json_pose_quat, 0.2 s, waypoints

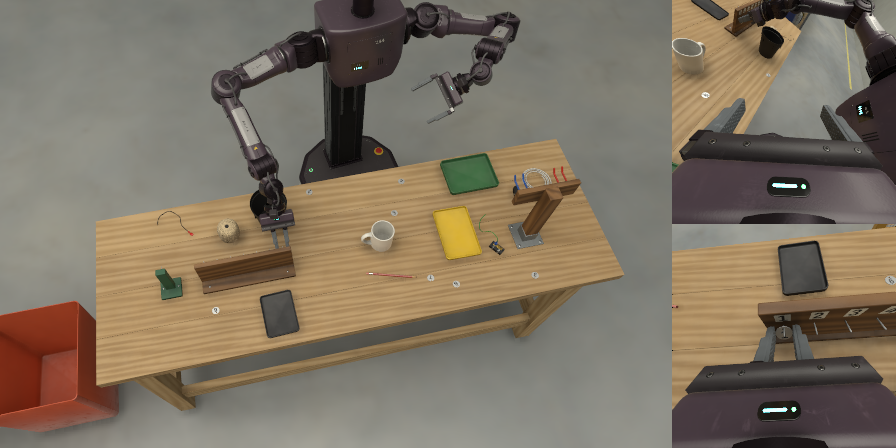R 627 -479 95, 69 -8 -72, -11 -99 0, 24. L 386 100 334, -7 -88 -47, -90 -15 42, 110. Base. Camera 1427 -558 1729, -45 15 -88, 32 95 0
{"right": {"position": [0.627, -0.479, 0.095], "rotation": [0.022, 0.925, -0.051, 0.375], "gripper": 0.024}, "left": {"position": [0.386, 0.100, 0.334], "rotation": [0.453, 0.717, -0.468, 0.247], "gripper": 0.110}, "base": [0.000, 0.000, 0.000]}

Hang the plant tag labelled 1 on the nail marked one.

{"right": {"rotation": [0.022, 0.925, -0.051, 0.376], "gripper": 0.036}, "left": {"position": [0.385, 0.100, 0.334], "rotation": [0.453, 0.717, -0.468, 0.248]}}
